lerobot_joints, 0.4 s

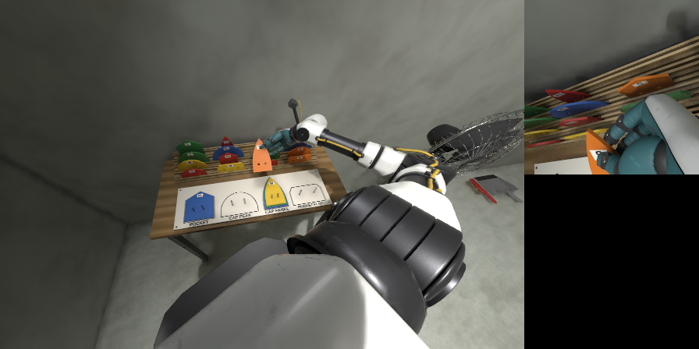R joints -11 65 109 80 -43 85, 456 -358 202, 28 87 -40, 63 -49 -61, 0, tips 17 41 124, 21 55 126, 1 52 125, -12 50 120, -28 50 109. Torso joints 427. Base. Head -37 55. Camera 50 -50 727, 46 -34 -82, -60 -80 0
{"j1.pos": -11.4, "j2.pos": 65.0, "j3.pos": 109.2, "j4.pos": 80.0, "j5.pos": -43.0, "j6.pos": 85.2, "grip.pos": 0, "thumb_x.pos": 17.1, "thumb_y.pos": 41.0, "thumb_z.pos": 124.0, "index_x.pos": 21.2, "index_y.pos": 55.4, "index_z.pos": 125.6, "middle_x.pos": 1.3, "middle_y.pos": 51.7, "middle_z.pos": 125.0, "ring_x.pos": -11.7, "ring_y.pos": 50.0, "ring_z.pos": 120.3, "little_x.pos": -27.9, "little_y.pos": 50.3, "little_z.pos": 109.5, "t1.pos": 426.9, "forward.pos": 0.0, "left.pos": 0.0, "turn_left.pos": 0.0, "pan.pos": -36.9, "tilt.pos": 54.6}

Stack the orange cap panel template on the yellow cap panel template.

{"j1.pos": -13.1, "j2.pos": 62.8, "j3.pos": 100.9, "j4.pos": 95.0, "j5.pos": -55.3, "j6.pos": 76.8, "grip.pos": 0, "thumb_x.pos": 19.1, "thumb_y.pos": 80.0, "thumb_z.pos": 100.0, "index_x.pos": 19.2, "index_y.pos": 29.4, "index_z.pos": 111.6, "middle_x.pos": 4.8, "middle_y.pos": 38.5, "middle_z.pos": 117.3, "ring_x.pos": -11.4, "ring_y.pos": 48.8, "ring_z.pos": 119.7, "little_x.pos": -27.8, "little_y.pos": 50.3, "little_z.pos": 109.5, "t1.pos": 426.9, "forward.pos": 0.1, "left.pos": 0.0, "turn_left.pos": 0.0, "pan.pos": -36.9, "tilt.pos": 54.6}
